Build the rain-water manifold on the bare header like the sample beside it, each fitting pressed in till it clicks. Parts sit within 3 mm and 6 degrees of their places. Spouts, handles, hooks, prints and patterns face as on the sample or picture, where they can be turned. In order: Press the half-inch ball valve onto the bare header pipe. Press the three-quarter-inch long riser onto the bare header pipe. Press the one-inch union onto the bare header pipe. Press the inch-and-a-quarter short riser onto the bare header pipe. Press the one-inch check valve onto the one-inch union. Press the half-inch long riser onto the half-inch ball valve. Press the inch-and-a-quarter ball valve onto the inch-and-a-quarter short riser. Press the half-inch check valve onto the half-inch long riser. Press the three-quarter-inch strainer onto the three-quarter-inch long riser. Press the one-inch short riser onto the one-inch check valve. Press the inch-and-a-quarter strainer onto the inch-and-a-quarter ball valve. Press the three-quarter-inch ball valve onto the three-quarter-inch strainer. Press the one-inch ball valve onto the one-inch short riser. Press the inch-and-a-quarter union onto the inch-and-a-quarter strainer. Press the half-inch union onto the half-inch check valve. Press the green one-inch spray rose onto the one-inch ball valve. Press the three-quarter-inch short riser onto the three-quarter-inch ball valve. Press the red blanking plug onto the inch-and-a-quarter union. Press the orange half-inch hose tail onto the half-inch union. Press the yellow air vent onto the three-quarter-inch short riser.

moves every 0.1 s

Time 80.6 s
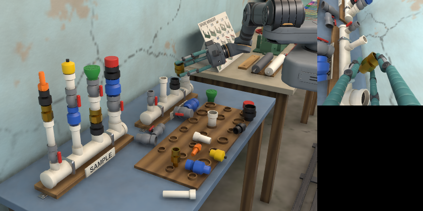C526 R525638638405531491473408471052e595572603

R493496504486508507500e501510502
R494497504485509507500e500510501
R494498503485508507500
R495500503486507507500
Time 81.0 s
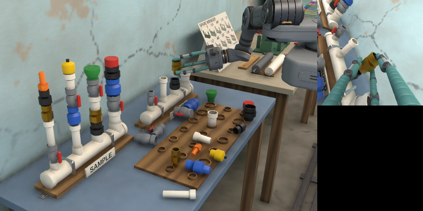C526 R522636640402518498482402495052e595576605

R496504502489506505500
R498508502493504503500
R499510500496502502500
R500509501
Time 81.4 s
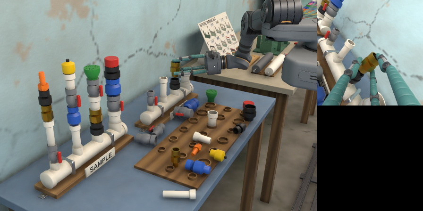C526 R521639640401512503488401508052e594581606

hold
R500501500
hold
hold
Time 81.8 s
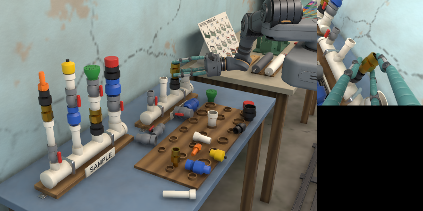C526 R521641641401512503488401508052e594583606

R500501499501500500500
R500502499
R499504499501500500500e500506496
R499507499
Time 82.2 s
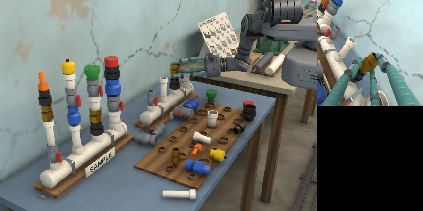C526 R521642640401512503488401507052e594584605

R500510499
R501514500
R500516500
R499518500
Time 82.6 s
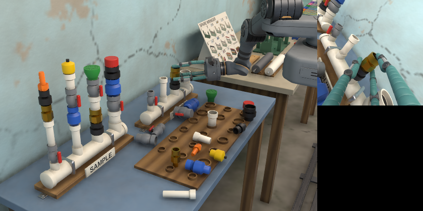C526 R521646640401511503489401506052e594589606

R499518500
R499518500
R497503502500500500500
R497504503
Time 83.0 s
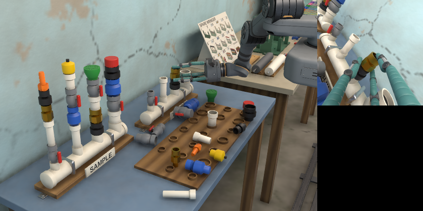C526 R521646640401510503490401506052e594590606

hold
hold
hold
R497503503
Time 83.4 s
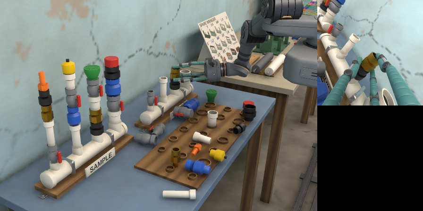C526 R521646640401510502490401506052e595590607

R498502502
R498501502
R499500502
R499500501
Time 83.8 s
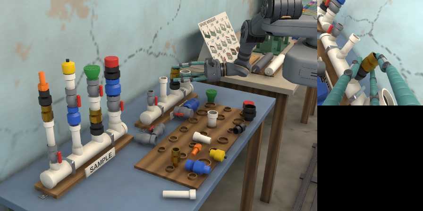C526 R521646640401510502490401506052e595589606

R499499501
R499499501500501499500
R499498501500502498500
hold
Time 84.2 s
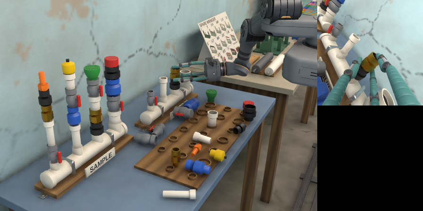C526 R521646640401512503488401507052e594588606

hold
R499498501500500500515
hold
hold
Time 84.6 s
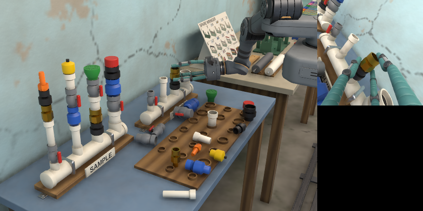C526 R521645640401513503488401507061e594587606

hold
R501501500
R506500500
R511498500
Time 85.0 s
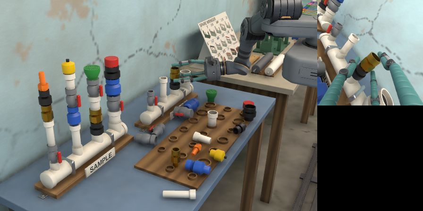C526 R522646640401513503488401507067e595587606

R519495499498502500500e512492497
R523491496496503499500e514484494
R519486491493505497500
R513483487490508495500
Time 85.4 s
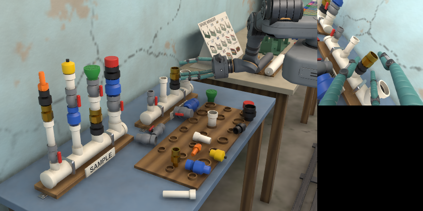C526 R530642638401515508486402514067e600579604

R507480484488509494500
R504479482488509493500
R503479480490508491500
R504479478494505489500
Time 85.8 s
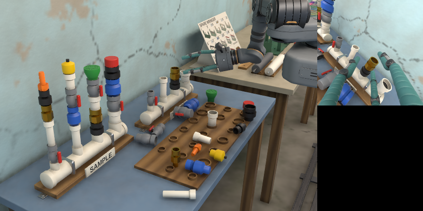C526 R532633631406527518480408532067e600558596

R504479475498501486500
R504480473502498484500
R503482473505496484500
R503484475506494484500e492456469
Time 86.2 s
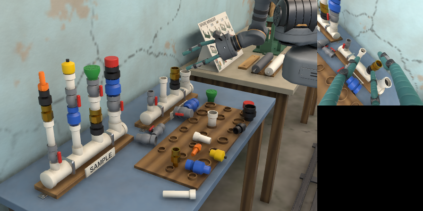C526 R534624620414547519460414532067e597535584

R502486476507491485500e492464473
R502489478508489487500e493469477
R502490480509488488500e494474478
R502490480509488488477
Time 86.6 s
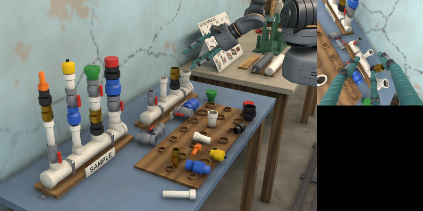C526 R535619610423562514439422515067e594520573

R502491479509488489500
R501492480510488490500
R501493481509487491500
R501494481509486492500
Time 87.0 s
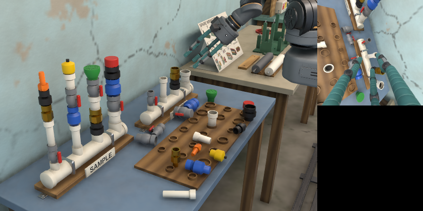C526 R535615601432572510427432492047e592511564

R501495483509486493500
R501496482509486493500
R501495482509485493500
R500495482509485493500
